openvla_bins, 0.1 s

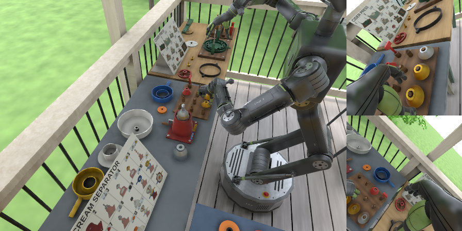R 258 -453 1230, 2 70 71, -99 -9 11, 96, tips 15 -12 123, 21 106 124, 4 106 125, -13 107 122, -28 104 102. L 206 -101 1336, 1 69 73, 44 65 -62, 65, tips 15 -7 125, 24 -87 125, 6 -87 125, -10 -40 66, -21 -39 59. Base. Camera 964, -1 -69 -72

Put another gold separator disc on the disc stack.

128 128 128 128 128 128 255 128 128 128 128 128 128 128 128 128 128 128 128 128 128 128 128 133 133 128 128 128 173 128 128 128 128 128 128 128 128 128 128 128 128 128 128 128 128 128 128
